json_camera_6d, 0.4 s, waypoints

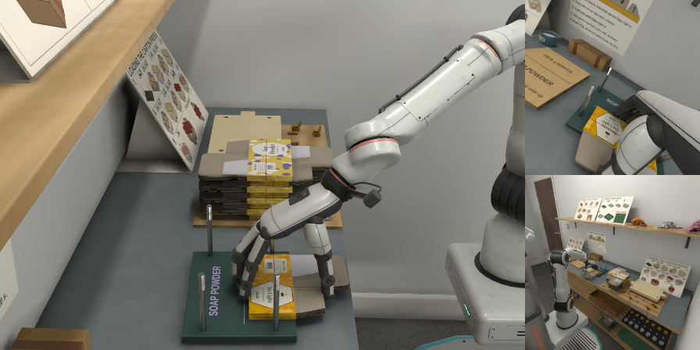R 43 200 1280, -4 95 29, -100 -3 -5, 126, tips 21 -6 177, 30 141 179, 6 141 178, -18 141 173, -39 139 150. Base. Camera 759, 1 -91 -42
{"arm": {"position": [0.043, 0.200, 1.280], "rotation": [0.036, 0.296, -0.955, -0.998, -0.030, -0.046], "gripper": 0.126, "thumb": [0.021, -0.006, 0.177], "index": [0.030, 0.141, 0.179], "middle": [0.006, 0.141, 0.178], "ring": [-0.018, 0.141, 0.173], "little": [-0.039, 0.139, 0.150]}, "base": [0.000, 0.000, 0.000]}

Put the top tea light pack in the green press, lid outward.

{"arm": {"position": [0.043, 0.201, 1.280], "rotation": [0.026, 0.303, -0.953, -0.999, -0.031, -0.037], "gripper": 0.128, "thumb": [0.021, -0.008, 0.177], "index": [0.029, 0.142, 0.178], "middle": [0.006, 0.143, 0.178], "ring": [-0.018, 0.143, 0.173], "little": [-0.039, 0.139, 0.150]}, "base": [0.000, 0.000, 0.000]}
